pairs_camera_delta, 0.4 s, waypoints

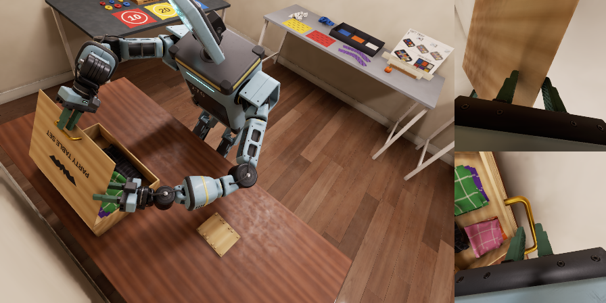R -521 -84 787, -57 80 19, -35 -3 -94, 19. L -417 129 798, -96 -16 -24, 9 63 -77, 41. Base. Camera 1005, 19 -62 -76

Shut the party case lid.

R: position x=-1 y=+2 z=+0 grip=+1 | L: position x=-1 y=+1 z=+0 rotation rx=+0.4 ry=+0.2 rz=-0.2 grip=-1 | base forward=+0 left=+0 turn_left=+0.0
